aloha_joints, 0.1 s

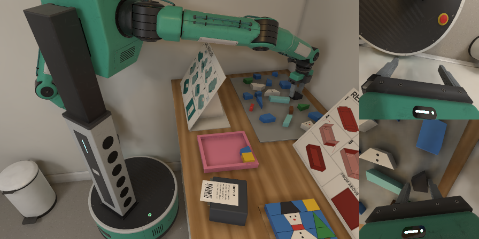R joints 75 57 -112 40 -68 63 -83, 598 -710 898, -1 0 -100, 89 -46 -1, 48. L joints -27 15 -26 67 1 -37 69, 85 241 467, -1 0 -100, -64 76 0, 110. Torso joints 780. Base. Camera -564 -813 1593, 63 45 -63, 55 -83 -5
[-0.472, 0.254, -0.454, 1.165, 0.016, -0.638, 1.202, 1.00, 1.314, 0.989, -1.953, 0.697, -1.185, 1.096, -1.455, 0.44, 0.780, 0.000, 0.000, 0.000]

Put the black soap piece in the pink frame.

[-0.472, 0.254, -0.454, 1.165, 0.016, -0.638, 1.202, 1.00, 1.314, 0.989, -1.953, 0.696, -1.184, 1.098, -1.456, 0.30, 0.780, 0.000, 0.000, 0.000]
